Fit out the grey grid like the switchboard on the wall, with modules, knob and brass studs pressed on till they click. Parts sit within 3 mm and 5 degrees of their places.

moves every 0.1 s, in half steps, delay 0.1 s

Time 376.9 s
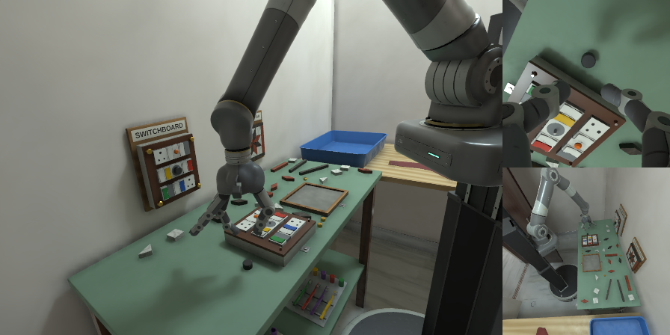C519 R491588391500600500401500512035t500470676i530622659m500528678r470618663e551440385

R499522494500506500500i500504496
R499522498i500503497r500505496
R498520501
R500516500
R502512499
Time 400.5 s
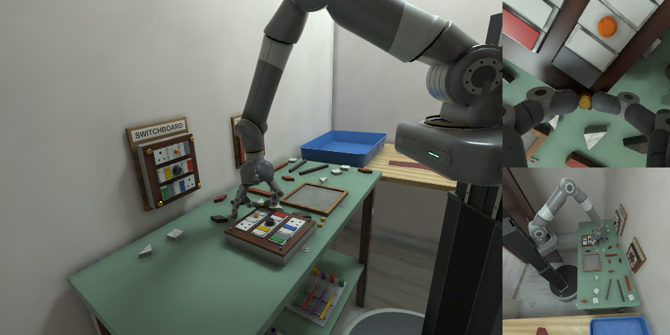C519 R503606451506600499401506510013t500479657i530594677m500516658r470601674e541453420

Rt500493501i500515492m500510501r500511493
Ri500520488m500511502r500514491
Rt500497501i500521487m500511503r500514490
Rt500503501i500519486m500504503r500516487
Rt500507499i500511492m500495500r500510492
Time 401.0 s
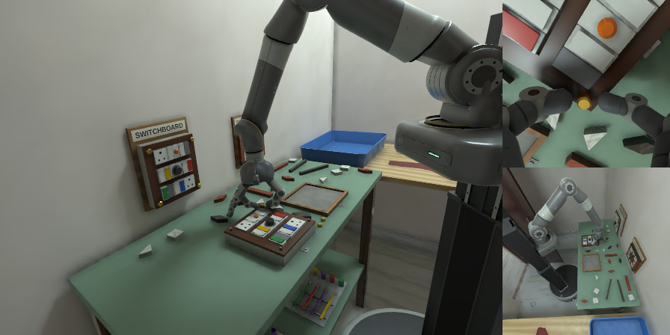C519 R503606451506600499401506510028t500473657i530614665m500524658r470614666e541453420

R500500500t500513496i500501499m500484495r500502499
R502500499t500517492i500492506m500475488r500494505
Rt500515492i500492506m500477487
Rt500495502i500506495m500507504r500505495
R498496501t500493503m500508505
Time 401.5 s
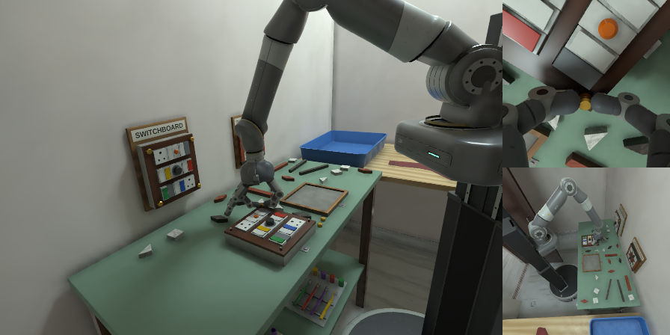C519 R503606451506600499401506510010t500482656i530615665m500515656r470616664e541453420

R498488501t500492503m500510505
R500484500m500506503
R504484503501500506500t500499500m500501500
R504486505502502513500t500501500m500498499
R503492505
